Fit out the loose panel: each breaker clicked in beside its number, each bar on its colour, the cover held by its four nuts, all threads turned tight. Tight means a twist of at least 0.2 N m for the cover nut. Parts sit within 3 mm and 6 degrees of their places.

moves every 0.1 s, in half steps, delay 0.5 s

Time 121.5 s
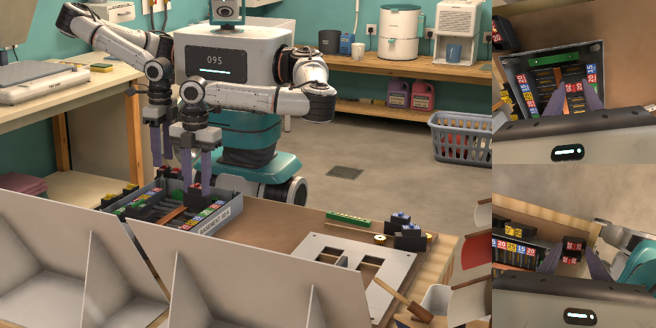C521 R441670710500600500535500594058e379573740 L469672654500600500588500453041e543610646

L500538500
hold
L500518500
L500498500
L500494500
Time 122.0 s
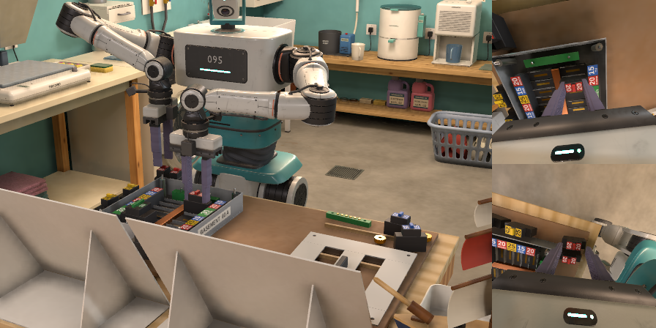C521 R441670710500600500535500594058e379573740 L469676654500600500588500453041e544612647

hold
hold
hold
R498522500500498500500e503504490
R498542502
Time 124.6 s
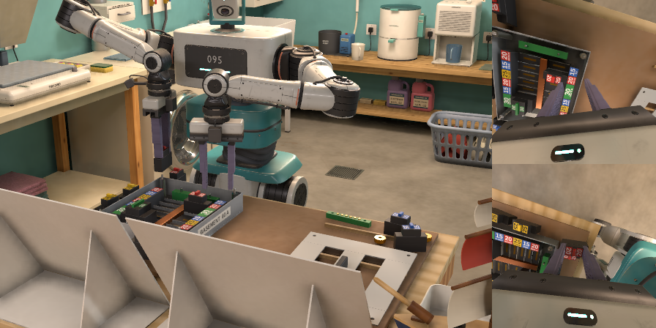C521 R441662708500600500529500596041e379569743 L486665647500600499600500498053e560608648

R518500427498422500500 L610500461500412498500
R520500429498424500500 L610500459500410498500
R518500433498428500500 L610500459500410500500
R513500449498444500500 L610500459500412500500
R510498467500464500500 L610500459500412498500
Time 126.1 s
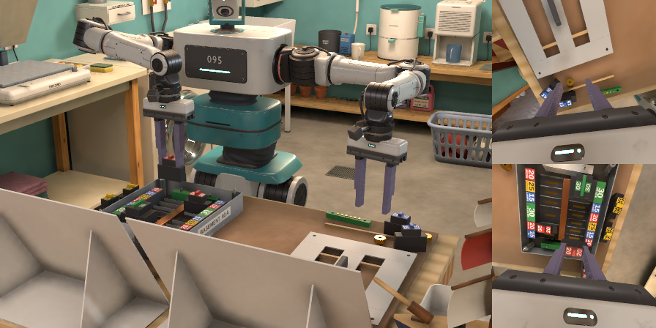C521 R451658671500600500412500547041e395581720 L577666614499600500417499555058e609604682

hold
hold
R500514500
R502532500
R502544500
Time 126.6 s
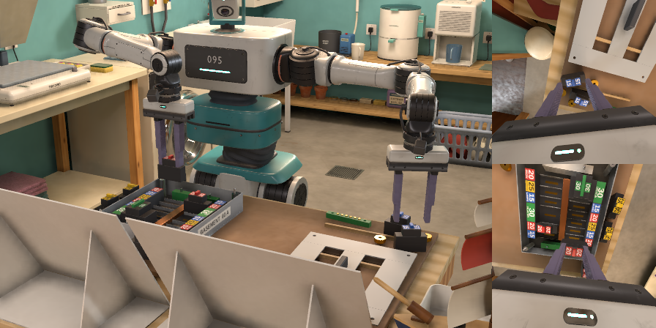C521 R451658671500600500412500547041e395581720 L596670607499600500400499507058e609604681

R500546500
R498544500
R498540502
R500532500
R500524500
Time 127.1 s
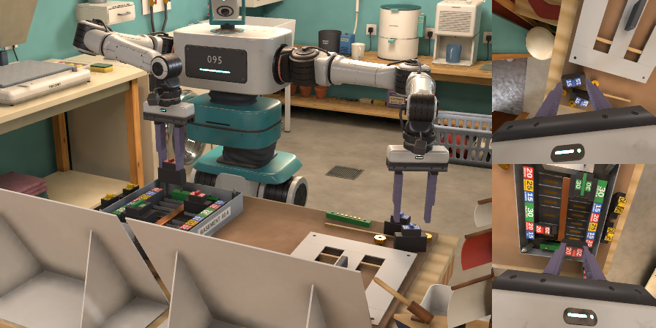C521 R451661671500600500412500547041e395583720 L596670607500600500400500507058e609604681

R500520500
R500520500
R500520500
R500522500
R500530500 L500502498
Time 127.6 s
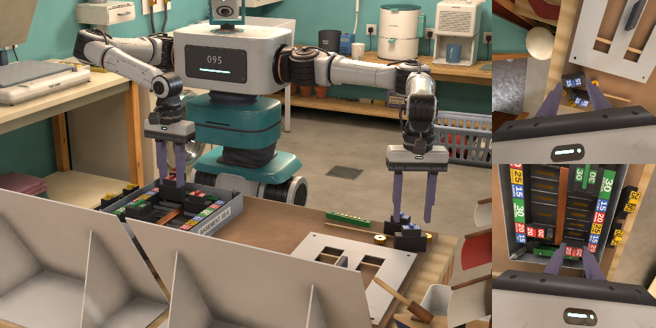C521 R451673671500600500412500547041e395589718 L595670607500600500400500507058e609604681

R500536500
R500538500
hold
R500518500
R500498500
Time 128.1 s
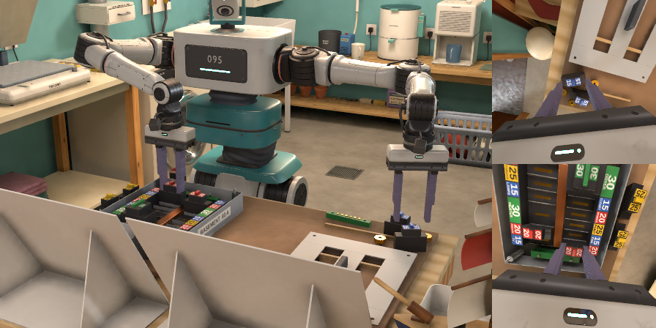C521 R451676671500600500412500547041e395591717 L596670607500600499400500507058e609604681

R500492500
hold
hold
hold
L500520500
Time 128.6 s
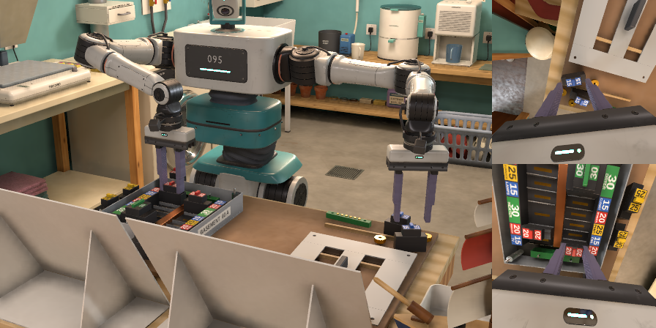C521 R451676671500600500412500547041e395591717 L596670607500600500400500507058e608604681

L500540502
L500542502
R500492500500500500512 L500530500500500500460
L500514500500500500460
L500504502500500500460
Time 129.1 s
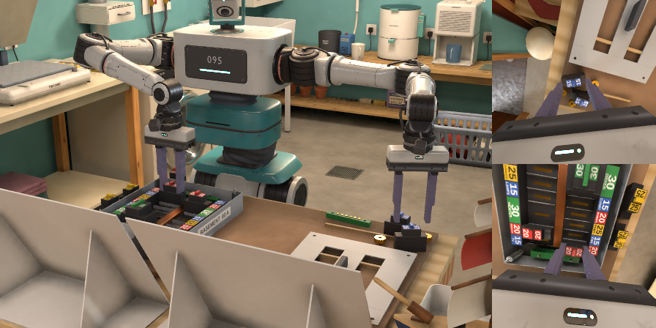C521 R451676671500600500412500547041e395591717 L595670607500600500400500507058e609604681

hold
hold
hold
hold
L502500500500500500460
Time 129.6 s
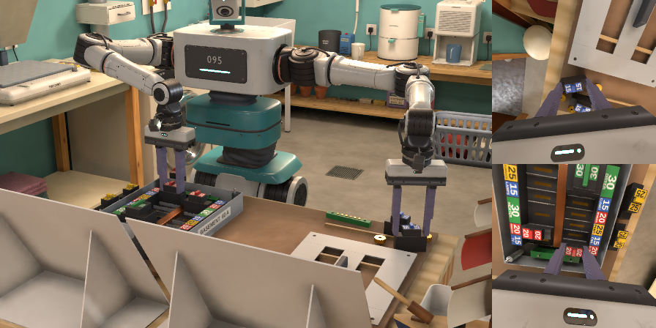C521 R451676671500600500412500547041e395591718 L595678607500600500400500507058e608605681

R500498502 L500496500500500500490
R500482500 L496482500500500500490
R500466500500502500500e500474506 L484462501500500500490
R501458510500512500500 L452434509500504500500
R499458522500526500500 L419414517500508500500
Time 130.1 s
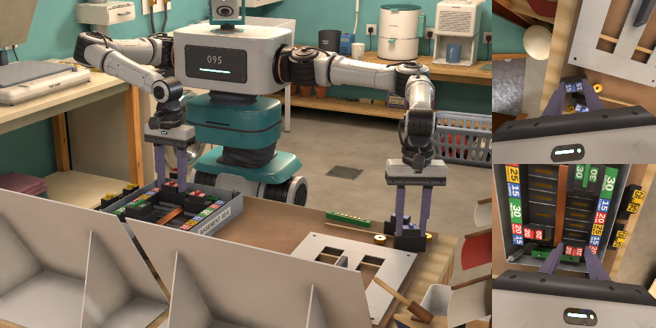C521 R451675671500600500412500547053e395590718 L595678607500600500400500507042e608605681

R499474546500556500500 L397422522500510500500
R500492568500586500505 L383444525500510500500
R499504578500602500500 L379472525502510500500
R499508582500606498500e480468531 L379492525502510502500
R499514584502608498500e486468529 L379500525502510502500
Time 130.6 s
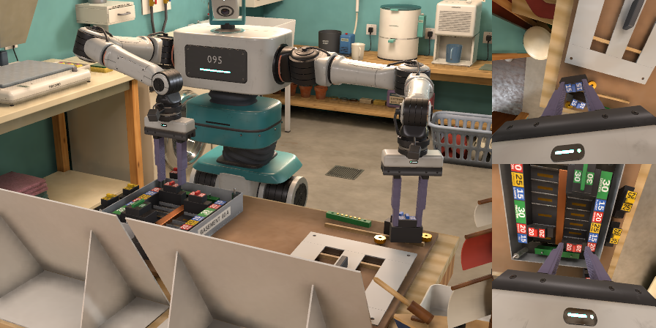C521 R451669672500600500414500550053e394586719 L591670608500600500400500508041e608604681

R501520580502604500500e489476523 L379500525500512502500
R500520560502580500500e495484514 L379500525500512500500e451506453
R500514540502554498500 L381500525500510500500
R499506520500528500500 L379498523500510502500
L379500523500512502500
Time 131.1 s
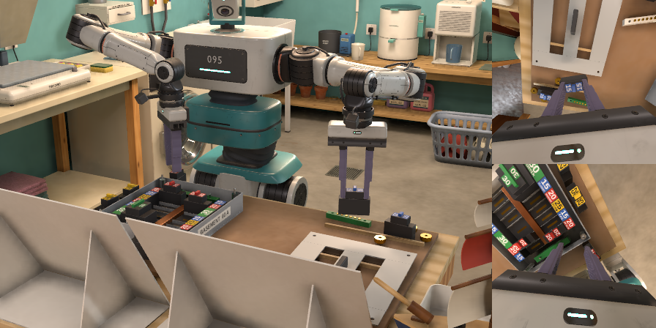C521 R451666690500600499474501597058e389577726 L560658614501600500402501518041e603605674

L379500523500512502500
R500500500502500498500 L381500525500510502500
L381498525500510500500
R500500500500500500500 L379498525500510500500e404494468
L379500525500510502500e400478474
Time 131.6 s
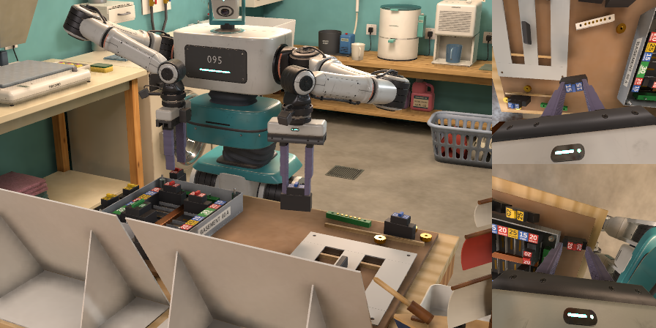C521 R451670704500600499538501593058e387573730 L526658622501600500404501528041e588607660

L381500523500512502500e399480482
L381500523500512502500e397486490
L387500523498510502500
L413498519498508502500
L445498511
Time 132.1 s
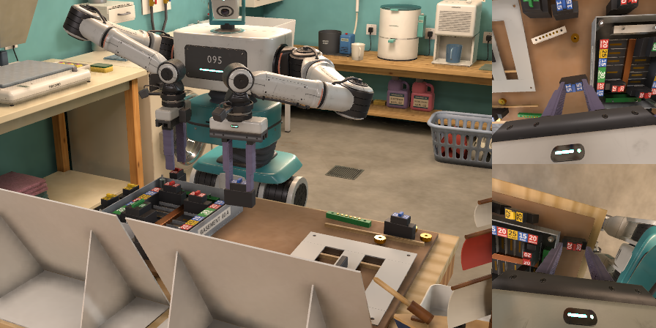C521 R451670704500600500538500592058e387573730 L493658629501600500407501538041e562608649

L474500504
L492500500
hold
hold
L502514502
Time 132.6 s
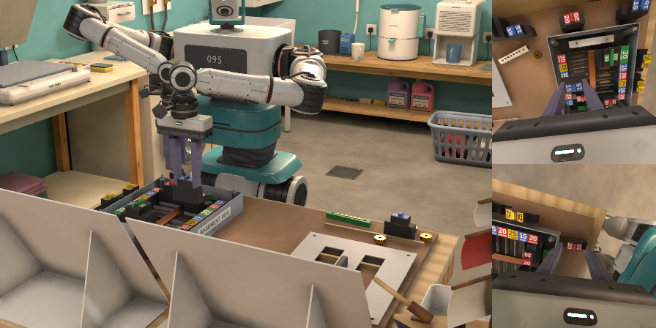C521 R451670704500600500538500593058e387573730 L463658635501600500412501547041e535604647

L500530502
L500540500
L500544500
L502546500
L502540498
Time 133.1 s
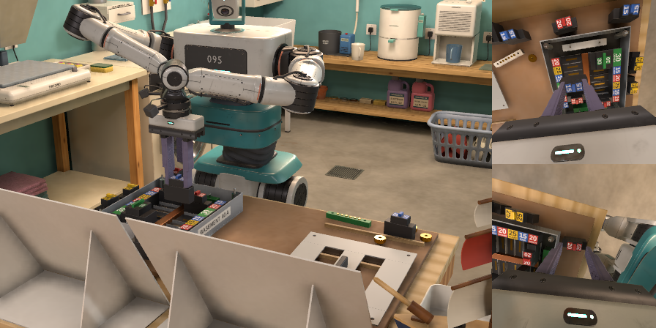C521 R451670704500600500538500593058e387573730 L459658636500600500412500547041e532604647

L502532498
L500524500
L500522502
L500522500
L500522500
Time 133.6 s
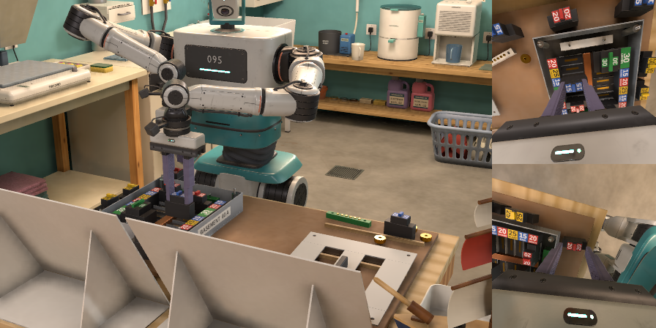C521 R451670704500600500538500593058e387573730 L459670636500600500412500547041e533610647

L500524500
L500534500
L500542500
L500544500
L500542500
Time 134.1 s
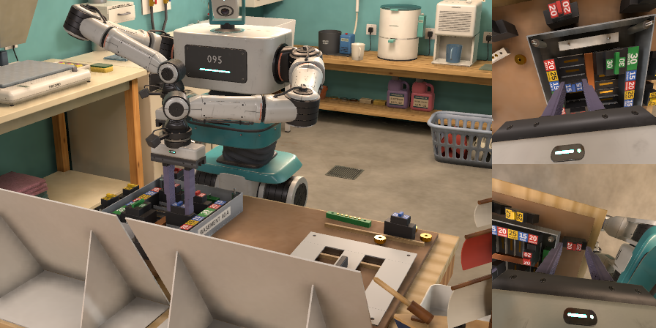C521 R451670704500600500538500593058e387573730 L459676636500600500412500547041e534613647

L500520500
L500498500
L500492502
hold
hold
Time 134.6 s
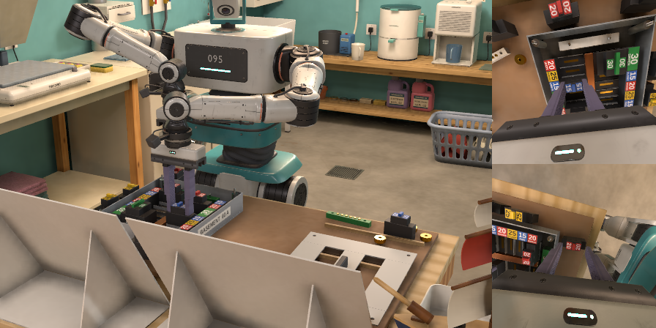C521 R451670705500600500538501593058e387573730 L459676636500600499412500547041e533613648

hold
R500520502
R500540502
R500542502
R500530502500500500460 L500492500500502500512
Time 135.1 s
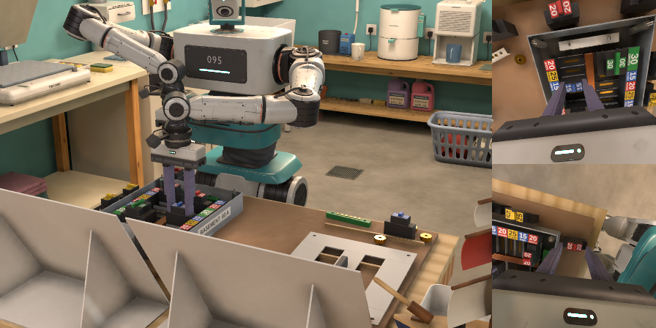C521 R451670704500600500538500593058e387573730 L459676636500600500412500547041e534613647

R502514502500500500460
R500504500498500500460
R500500502500500500460
R500502502500500500490 L502502502502500498500
R500502500500500500490
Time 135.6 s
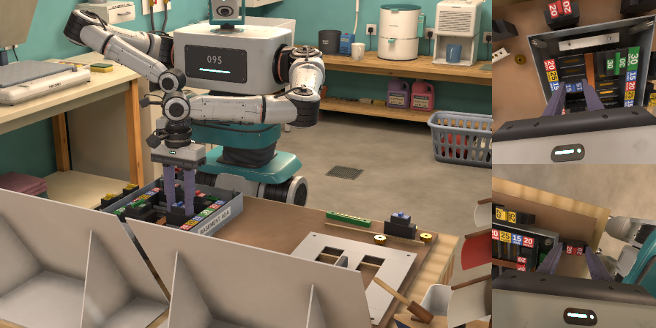C521 R451677704500600500538500593058e388577728 L459676635500600500412500547041e534613647

R500498498500500500490 L500500500
R500482498 L500484500
R500462500 L502466500
R500432500 L514458501
R500412498500498500500 L532460498
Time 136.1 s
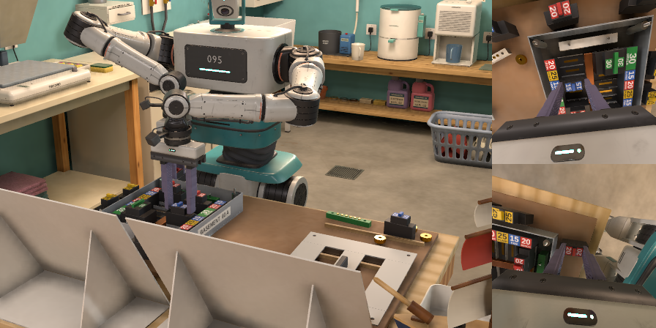C521 R451678704500600500538500593041e388577727 L459675636500600500412500547053e533612647

R497420486500488500500 L568474492500502500500
R494442470500474500500e501482514 L602494490
R490470440500452500500 L622502489500502500500
R487490415500432502500 L626500490500504500500
R482500403500422502500 L626500488502504498500
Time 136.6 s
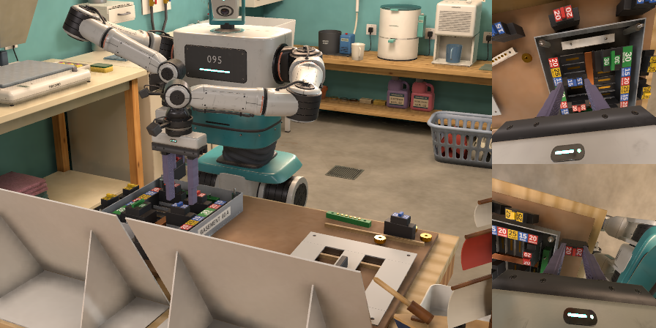C521 R451667704500600500538500593041e387574730 L461667636500600500412500547053e534610647

R482502399498418500500 L626502488502502498505
R482500399498418500500e524532462 L626502488502502498500
R482500399498416500500e532526462 L628500488502504498500
R482500399498416500500 L628500488
R482500405498422502500 L626500490500502500500
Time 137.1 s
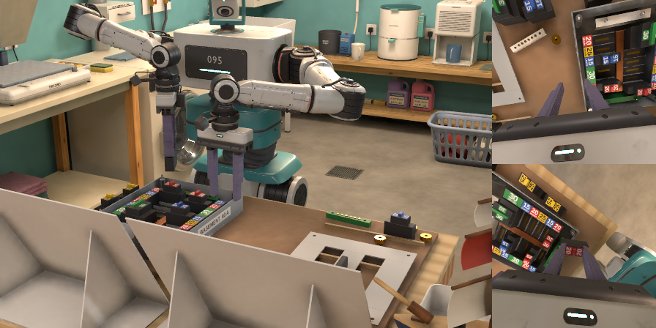C521 R448657689500600501496499600041e387573731 L491665633499600499413500549053e561609648

R487502427496440502500 L626500490500504500500
R493506450496458500500 L626500488
R494504474498478500500 L626500488502502498500
L626500488500502498500
L626502488500504498500
